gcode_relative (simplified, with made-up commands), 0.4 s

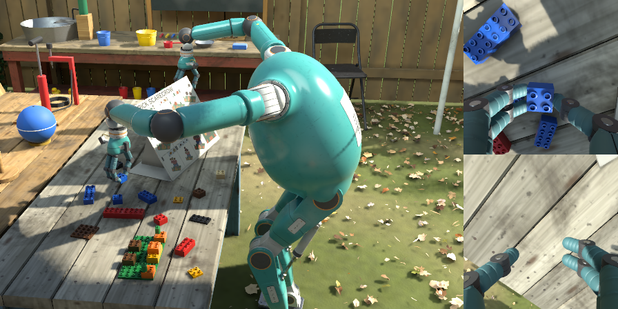R 525 -457 150, 1 0 -100, 61 79 1, 54, tips 0 -36 146, 12 35 147, -12 35 146. L 551 289 69, 2 4 -100, -36 -93 -4, 25, tips 0 21 144, 12 -22 146, -12 -22 146. Base. Camera -127 1733 887, 18 -89 -43, -98 -20 0

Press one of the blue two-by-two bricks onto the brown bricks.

T1 G91 G1 X0.0 Y0.0 Z0.0 A0.0 B0.0 C0.0 S53.5
T2 G91 G1 X-43.6 Y80.7 Z7.4 A0.0 B-0.2 C7.6 S10.4
